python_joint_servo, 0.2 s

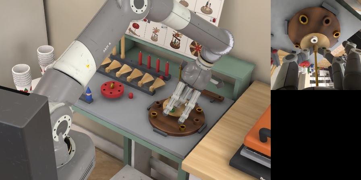R joints 13 57 -26 76 13 89 97, 611 -208 104, -11 39 -91, -99 -13 6, 11, tips 0 -20 176, 30 94 176, 0 14 178, -30 94 176. Torso joints 790. Camera -658 -502 1095, 76 28 -59, 35 -94 2
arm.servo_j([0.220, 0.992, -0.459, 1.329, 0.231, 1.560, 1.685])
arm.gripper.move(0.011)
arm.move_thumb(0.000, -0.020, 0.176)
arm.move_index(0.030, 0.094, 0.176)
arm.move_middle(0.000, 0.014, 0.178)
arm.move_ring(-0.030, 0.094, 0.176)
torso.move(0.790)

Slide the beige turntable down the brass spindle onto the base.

arm.servo_j([0.221, 1.007, -0.457, 1.329, 0.247, 1.539, 1.687])
arm.gripper.move(0.000)
arm.move_thumb(0.000, -0.009, 0.171)
arm.move_middle(0.000, -0.002, 0.170)
